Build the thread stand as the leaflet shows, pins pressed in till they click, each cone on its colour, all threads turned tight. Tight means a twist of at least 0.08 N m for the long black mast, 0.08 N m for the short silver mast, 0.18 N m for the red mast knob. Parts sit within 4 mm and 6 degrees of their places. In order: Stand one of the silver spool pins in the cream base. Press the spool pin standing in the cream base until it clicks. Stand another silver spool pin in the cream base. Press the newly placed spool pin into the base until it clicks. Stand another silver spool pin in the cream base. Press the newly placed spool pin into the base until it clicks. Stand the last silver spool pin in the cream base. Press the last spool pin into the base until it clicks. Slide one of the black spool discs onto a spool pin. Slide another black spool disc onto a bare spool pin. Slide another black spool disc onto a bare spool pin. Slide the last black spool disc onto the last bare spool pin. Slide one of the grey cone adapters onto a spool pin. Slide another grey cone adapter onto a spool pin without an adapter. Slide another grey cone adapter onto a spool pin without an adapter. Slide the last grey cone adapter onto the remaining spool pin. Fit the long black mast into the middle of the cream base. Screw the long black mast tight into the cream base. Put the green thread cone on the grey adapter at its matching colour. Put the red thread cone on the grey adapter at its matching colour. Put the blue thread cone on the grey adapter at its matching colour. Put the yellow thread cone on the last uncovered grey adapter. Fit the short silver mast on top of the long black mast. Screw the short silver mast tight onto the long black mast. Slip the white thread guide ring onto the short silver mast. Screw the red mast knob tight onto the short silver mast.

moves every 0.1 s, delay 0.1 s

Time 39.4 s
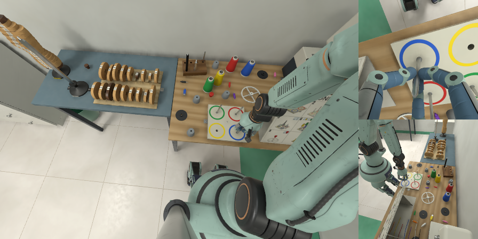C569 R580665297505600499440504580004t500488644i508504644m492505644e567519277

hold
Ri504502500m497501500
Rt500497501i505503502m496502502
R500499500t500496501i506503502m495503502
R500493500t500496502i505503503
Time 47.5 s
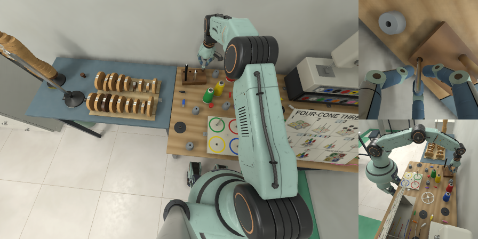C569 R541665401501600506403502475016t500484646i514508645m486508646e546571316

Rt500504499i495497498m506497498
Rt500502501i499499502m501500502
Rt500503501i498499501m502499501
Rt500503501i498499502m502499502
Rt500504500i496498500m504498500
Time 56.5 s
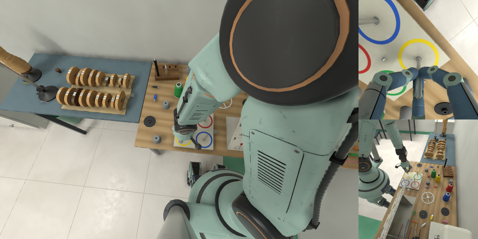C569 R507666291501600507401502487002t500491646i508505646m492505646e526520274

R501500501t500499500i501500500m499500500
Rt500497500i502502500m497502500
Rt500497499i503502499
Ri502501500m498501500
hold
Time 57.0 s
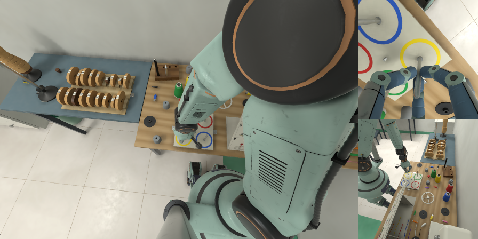C569 R507666291501600507401502487009t500488646i511506646m490506646e526520274

Rt500499500m498501500
R500498500t500498501i501501500m498501500
R500492500
R500485500i501501500
R500478500498500500500
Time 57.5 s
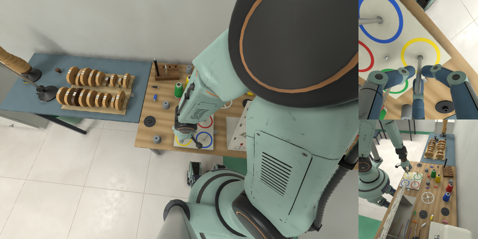C569 R507664291502600507401502487013t500486646i513507646m488507646e527519272

R500476500496500500500t500503500i497498500m502499500
R500478500495500501500t500503499i496498498m504498498
R500484500496500501500t500503500i497499500m502499500
R499491500497500501500t500503499i496498498m505497498
Rt500500501i500500501m500500501
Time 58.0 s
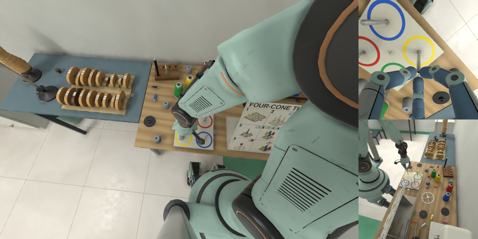C569 R507653291500600501401500487007t500489646i510506646m490506646e535513264

R500500500t500503498i496497498m504497498
Rt500503501i499499502m501499502
Ri498499501m502499501
Rt500503501i498499501m502499501
Rt500505500i496498500m504498500
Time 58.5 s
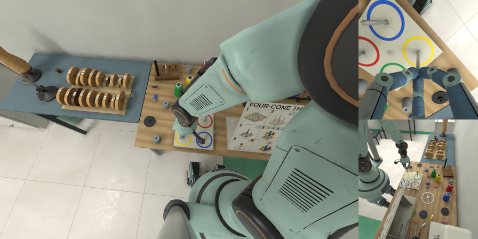C569 R507653291500600500401500487001t500492647i508505647m493504647e535512264

Rt500503498i497498498m503498498
R500503500t500505498i495497497m506496497
R500506500i494496497
R500507500t500505498m506496497
R500508500
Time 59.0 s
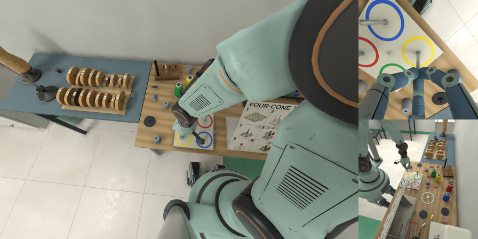C569 R507654291500600500401500487000t500494647i505503646m495503646e534513265

R500510500t500506497i494496496m507496496
R500511500
R500511500
R501511499
R501511499
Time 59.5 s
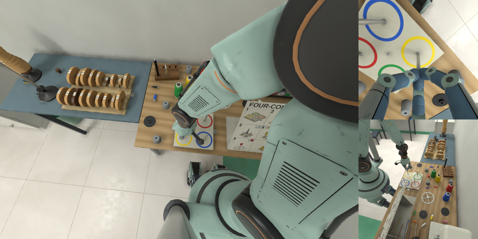C569 R507656291499600500401500487000t500495646i505504646m495504646e533514267

hold
hold
R502496500t500502499i496498498m504497498
R505483503499501499500t500501500i499500500m501500500
R519477515500506500500t500494500i505503500m495503500
R535477528500510500500t500482500i516509500m485508500
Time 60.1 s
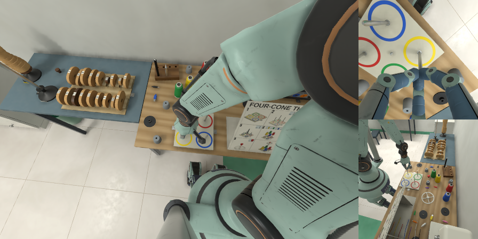C569 R509652292500600500401500488000t500494646i506505646m494504647e536512264

R544489536500512500500t500481500i515508500m484508500
R545500539500513500500
R545506540500513499500i506503501
R545507541500513499500
R545509542501512499500t500499500
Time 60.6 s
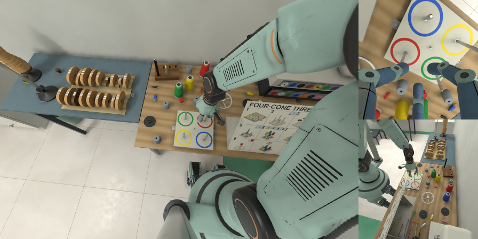C569 R532649311499600499401499511034t500475646i521513646m478512647e546512267

R544510543501513499500
R543512544500513499500
R542513544500513499500
R541515544501513499500
R539515544501512499500
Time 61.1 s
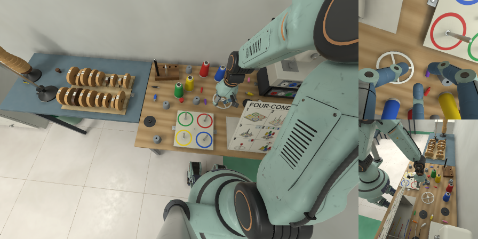C569 R556655334499600499406500535036t500474646i522513647m478513647e554521282

R538516545501513499500
R538517547501513499500
R537517548501513499500
R536517548501513499500
R534517548501513500500
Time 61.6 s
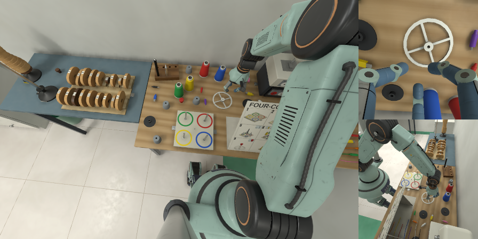C569 R577663358500600499417500556036t500474646i522513647m478513647e564537297

R533517548501512500500
R532516548501511499500
R528515544500510499500
R522512535
R515509526501502500500
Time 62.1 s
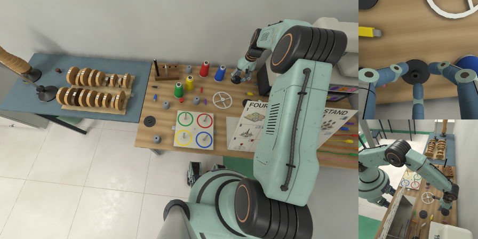C569 R595672384500600498430501571036t500474646i522513647m478513647e574567312

R507504514
hold
hold
hold
R499511501
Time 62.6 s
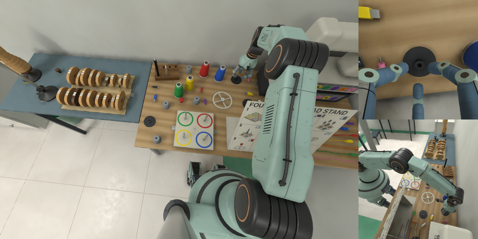C569 R597673388500600500430500572036t500474646i522513647m478513647e575571313

R498520502
R498523501
R499518501
R500510500
hold
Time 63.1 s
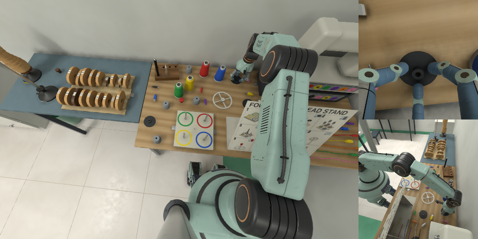C569 R597682388500600500430500572035t500474646i522513647m478513646e575578315

hold
Rt500505500i496497500m504498500
hold
hold
Rt500505500i496498500m504498500
Ri496498500m504498500
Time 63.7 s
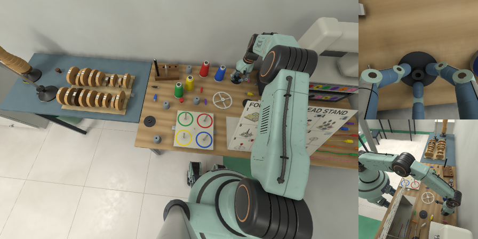C569 R597682388500600500430500572027t500479646i519511646m481511646e575578315

Rt500505500m504498500
R500502500t500505500i496497500m504498500
Rt500505500i496497500m504498500
Rt500499500m504498500
Ri495496499m504497500
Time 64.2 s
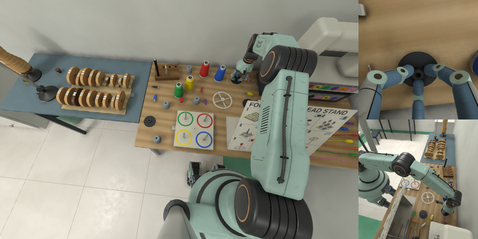C569 R597682388500600500430500572018t500484647i516510647m486508647e575578315

Ri494496499m499500500
hold
Rt500504498i496498498m505497498
Rt500510496i492495495m512493494
Rt500514494i487492491m518490490
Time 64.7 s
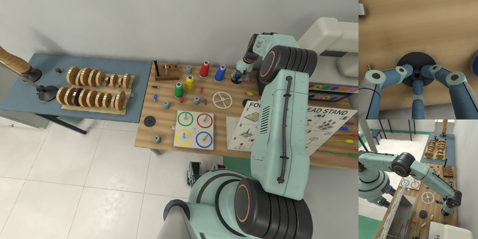C569 R597682388500600500430500572016t500482647i512507647m486508647e575578315

Rt500514494i485491491m517490490
hold
hold
R499488499
R498474497
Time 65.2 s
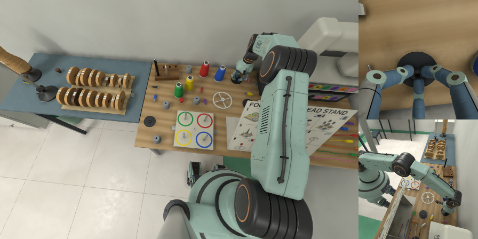C569 R597682388500600500430500572013t500484646i512507646m489507646e575578315

R492462490
R484458481500499500500
R473463471500496500500i486491491m515489490
R465475464500492500500
R460483462499490500500
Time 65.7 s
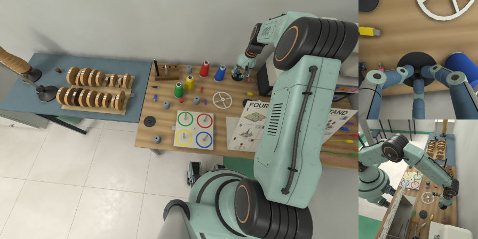C569 R588663379500600501428500569013t500483646i512507646m489507646e571556309

R457488463499488500500
R455491465499488500500
R453491466499488500500
R452492469499488500500
R451492472499488501500m514488491
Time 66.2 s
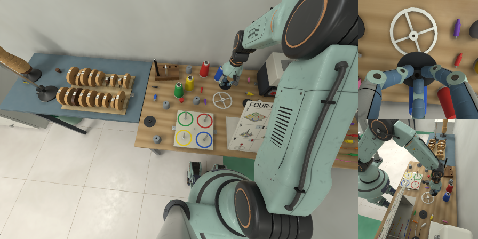C569 R563657360501600500414500552013t500483646i512507646m489507646e559536298

R449492476499488501500
R448492479500488501500
R446493481500488500500i487491492
R445492484499489500500
R444492487499489501500
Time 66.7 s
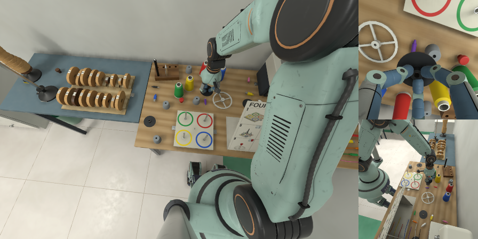C569 R535653348501600501405501531013t500483647i511507646m488506646e547528290

R445493490500488501500
R447494493500488501500
R450494496499490500500
R461495498499493500500i488490492
R474496500500495501500
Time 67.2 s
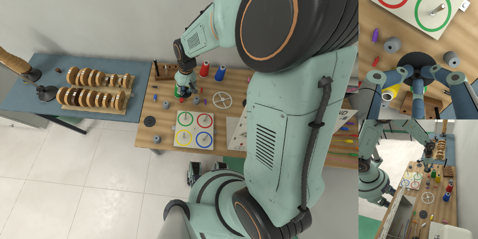C569 R507649345501600500401501512013t500483647i511507646m488506646e534527287

R486498500
hold
hold
hold
B496499500
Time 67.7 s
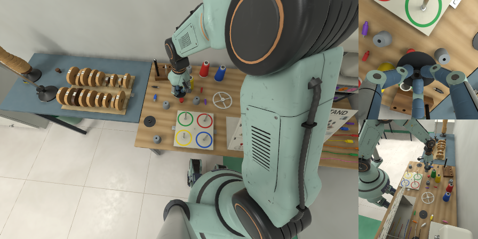C569 R502648345500600500400500509013t500483647i512506646m489506646e531528287

B485493500
Rt499514493i488491493 B471486500
B459480501
B454478501
B458480501
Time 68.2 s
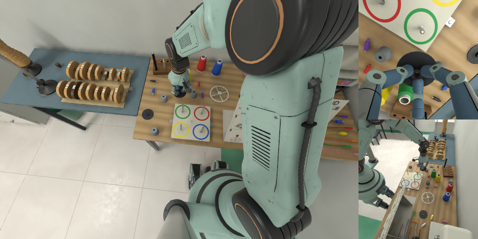C569 R502649345500600500400500509013t500483647i512506646m489506646e530528290

B468485500
B482492500
hold
hold
hold
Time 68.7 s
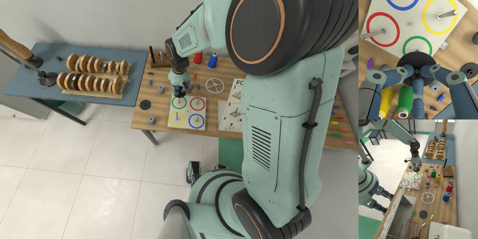C569 R502649344500600500400500509013t500483647i512506646m489506646e531528286

hold
hold
hold
hold
R500506500
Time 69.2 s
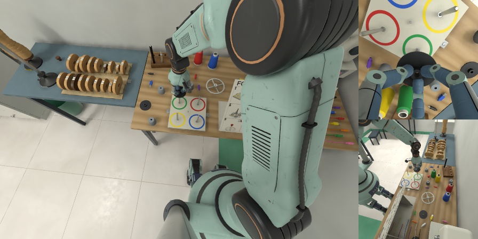C569 R502649345500600500400500509013t500483647i512506646m489506646e531528287

R500511500
R500514501
R500516501t499515492i489491493m514488490
R500523500
R500529499
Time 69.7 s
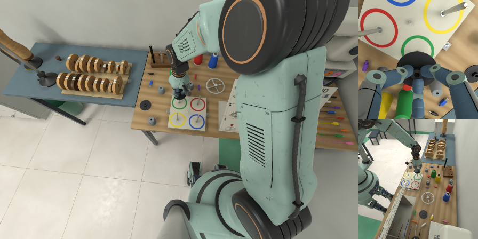C569 R502656345500600500400500509013t500483647i512506646m489506646e530531290

R500534499
R500536500
R500533500
R500527499
R500518500
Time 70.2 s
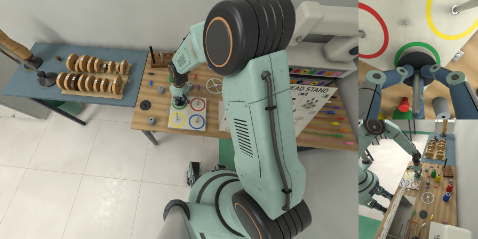C569 R502673345500600500400500509013t500483646i512506646m489506646e526541297

R500511500
R500506500
hold
hold
R500500500
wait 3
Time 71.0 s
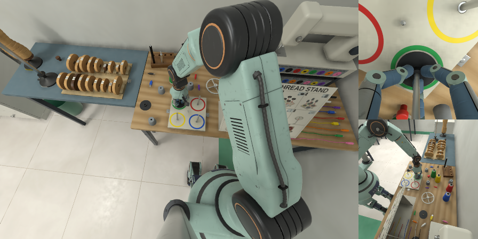C569 R502677345500600500400500509013t500483646i512506646m489506646e525545300

Rt500509496i493494496m508492495
Rt500502499i499499499m502499499
Rt500498500i501501500m499501500
Rt500496500i503502500m497502500
Rt500496500i504502500m496502500
hold
Rt500497500
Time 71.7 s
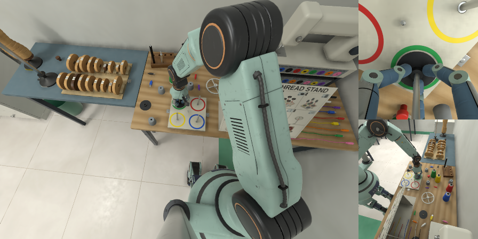C569 R502677345500600500400500509022t500479646i516508646m485509646e525545300

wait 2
Rm499500500
hold
Rt500502500
hold
R500495500
R500483500
R500469500i502502500m498502500
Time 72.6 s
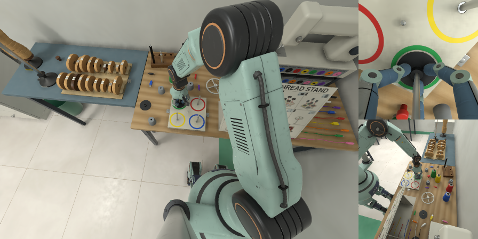C569 R502676345500600500400500509023t500479646i517509646m484509646e526542298

R500456500m497502500
R497448500t500496500i505504500m494504500
R491446500500498500500
R481462499499496500500t500496500
R465491498499493500500
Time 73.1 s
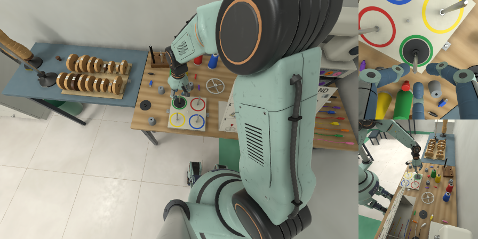C569 R500653345500600501400500508032t500476646i521512646m479512646e529531289

R452515498500491500500
R449527498500490500500
R449529497500490500500
R449529496500490500500
R451528497500491501500
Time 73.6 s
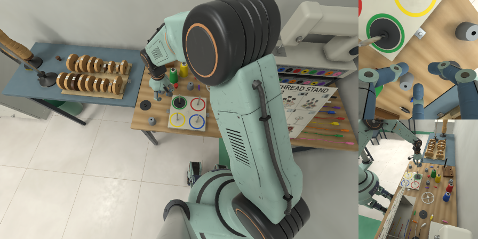C569 R476659344501600500400500491036t500474646i522513646m478513646e516540291

R453527498500491501500
R459524498501492501500
R469518498501494501500
R481511499500496501500
R491505500
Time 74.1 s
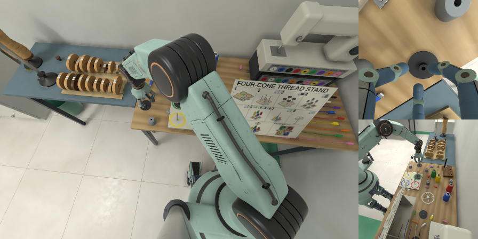C569 R454672343500600500403500477036t500474646i522513646m478513646e501556294

hold
R500500500
hold
R500504500
R498512502
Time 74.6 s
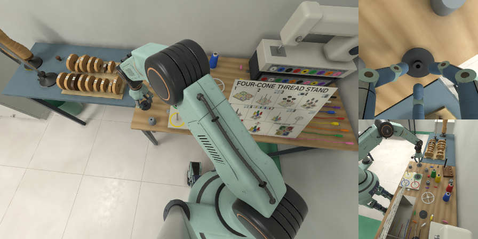C569 R451673343500600500403500475036t500474646i522513646m478513646e500558294

R497520503
R498522502
R500516501501500500500
R500508500
hold
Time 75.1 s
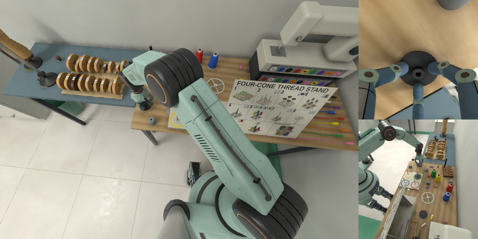C569 R450682344500600500403500475036t500474646i522513646m478513646e498564296

hold
Rt500504500i497498500m503498500
hold
Rt500504500m503498500
Rt500504500i497498500m503498500
Rt500504500i497498500m503498500
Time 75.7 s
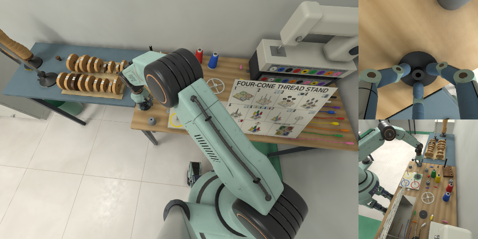C569 R450682344500600500403500475029t500478646i519511646m480511646e498564296

Rt500504500i497498500m503498500
Rt500504500i497498500m503498500
Rt500504500i497498500m503498500
Rt500504500i497498500m503498500
Rt500499500i501500500m504498500
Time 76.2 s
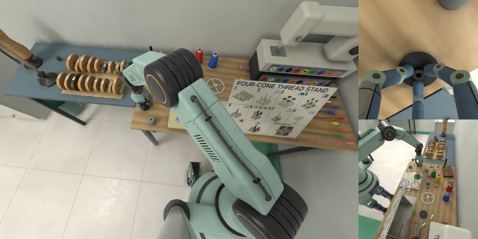C569 R450682344500600500403500475020t500483646i516509646m484509646e497564296

R500501500
Rm504498500
Rt500505498i494497498m503498498
Rt500510496i488494494m509495494
Rt500512495i485492493m512493493
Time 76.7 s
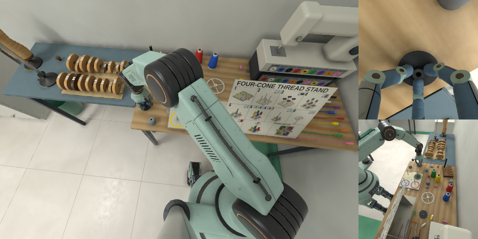C569 R450682344500600500403500475017t500483646i516509646m488507646e498564296

Rt500509497i490493495m509494495
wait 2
Rt500509496i489492494m510493494
Rt500510495i488491493m511492493
Ri487491493m512492493
R501496500t500511495
R504486499500501500500
R510475495500502500500
